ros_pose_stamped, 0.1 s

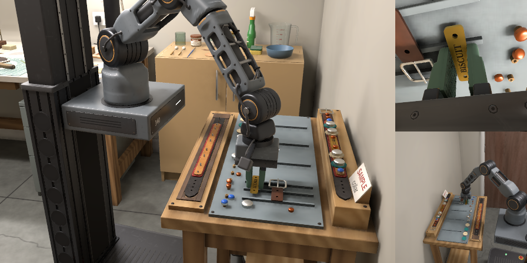R 510 -231 19, 0 0 -100, -99 -12 0, 17. Base. Camera 654 -1089 528, -29 87 -41, 95 32 -1
pose: {position: {x: 0.5097, y: -0.2315, z: 0.0190}, orientation: {x: -0.749, y: 0.663, z: 0.000, w: 0.001}}
gripper: {position: 0.0168}
base: {forward: 0.0000, left: 0.0000, turn_left: 0.000}

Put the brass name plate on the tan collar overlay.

pose: {position: {x: 0.5097, y: -0.2315, z: 0.0240}, orientation: {x: -0.749, y: 0.663, z: 0.001, w: 0.002}}
gripper: {position: 0.0079}
base: {forward: 0.0001, left: 0.0000, turn_left: 0.000}
